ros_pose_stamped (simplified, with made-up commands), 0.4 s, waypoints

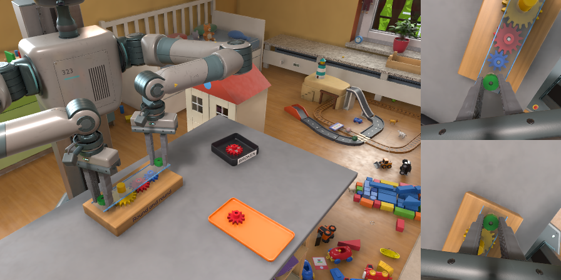R 536 -165 84, 0 0 -100, -87 -49 0, 29. L 490 47 83, 0 0 -100, -72 -69 0, 29. Base. Camera 1262 -381 738, -64 53 -55, 64 77 -1
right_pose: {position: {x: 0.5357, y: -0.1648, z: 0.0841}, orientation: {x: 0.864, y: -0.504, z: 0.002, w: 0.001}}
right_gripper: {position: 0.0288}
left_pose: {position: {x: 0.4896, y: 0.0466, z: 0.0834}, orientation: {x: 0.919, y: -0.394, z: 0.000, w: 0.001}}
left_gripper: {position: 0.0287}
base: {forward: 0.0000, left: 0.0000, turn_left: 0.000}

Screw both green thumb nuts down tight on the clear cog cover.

right_pose: {position: {x: 0.5361, y: -0.1638, z: 0.0841}, orientation: {x: 0.857, y: -0.516, z: 0.001, w: 0.000}}
right_gripper: {position: 0.0648}
left_pose: {position: {x: 0.4896, y: 0.0465, z: 0.0835}, orientation: {x: 0.915, y: -0.404, z: -0.001, w: 0.001}}
left_gripper: {position: 0.0647}
